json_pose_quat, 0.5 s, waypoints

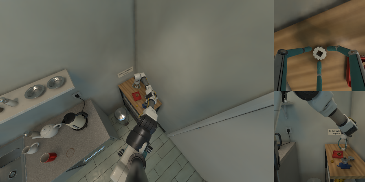R 441 -749 24, 10 -13 -99, -34 93 -15, 58, tips 0 -35 199, 31 17 199, -30 17 199. Base. Camera 10 -72 1198, 28 -44 -85, -85 -53 0
{"arm": {"position": [0.441, -0.749, 0.024], "rotation": [0.037, -0.175, 0.981, -0.071], "gripper": 0.058, "thumb": [0.000, -0.035, 0.199], "index": [0.031, 0.017, 0.199], "middle": [-0.030, 0.017, 0.199]}, "base": [0.000, 0.000, 0.000]}

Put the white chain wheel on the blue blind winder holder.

{"arm": {"position": [0.441, -0.748, 0.017], "gripper": 0.051, "thumb": [0.000, -0.031, 0.199], "index": [0.027, 0.015, 0.199], "middle": [-0.026, 0.015, 0.199]}}
